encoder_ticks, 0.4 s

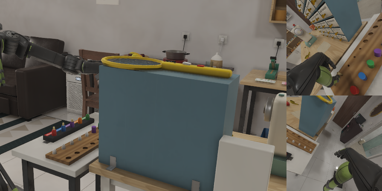R joints 89 36 -62 113 -117 104 -114, 482 -123 288, 0 0 -100, 100 0 0, 96, tips 15 -12 123, 21 106 124, 4 106 125, -13 107 122, -28 104 102. L joints 56 47 -43 62 69 -59 -12, 634 400 69, 3 -2 -100, -97 24 -3, 12, tips 15 -27 124, 15 -66 126, 6 -44 75, -10 -40 66, -21 -39 59. Torso joints 341. Base. Camera 1472 -647 538, -55 79 -27, 81 58 4
3063,2463,1342,3335,722,3229,750,96,15,-12,123,21,106,124,4,106,125,-13,107,122,-28,104,102,2690,2584,1563,2750,2829,1381,1907,12,15,-27,124,15,-66,126,6,-44,75,-10,-40,66,-21,-39,59,341,0,0,2048

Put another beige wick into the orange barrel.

3063,2463,1341,3335,721,3229,750,96,15,-12,123,21,106,124,4,106,125,-13,107,122,-28,104,102,2679,2585,1546,2741,2841,1409,1901,5,15,-33,123,15,-59,125,6,-44,73,-10,-40,64,-21,-39,58,342,0,0,2048
